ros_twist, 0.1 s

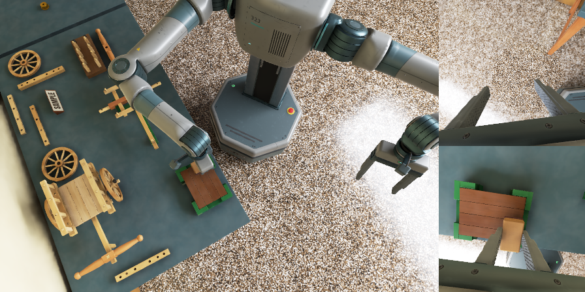R 602 -33 87, 0 0 -100, -56 -83 0, 42. L 430 520 219, 28 11 -95, 1 -99 -11, 100. Base. Camera 812 152 1136, -28 -14 -95, -45 89 0

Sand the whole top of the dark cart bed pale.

right_twist: {linear: {x: -0.007, y: -0.031, z: -0.038}, angular: {x: 0.00, y: 0.00, z: 0.00}}
right_gripper: {position: 0.032}
left_twist: {linear: {x: 0.000, y: 0.000, z: 0.000}, angular: {x: 0.00, y: 0.00, z: 0.00}}
left_gripper: {position: 0.100}
cmd_vel: {linear: {x: 0.000, y: 0.000}, angular: {z: 0.00}}
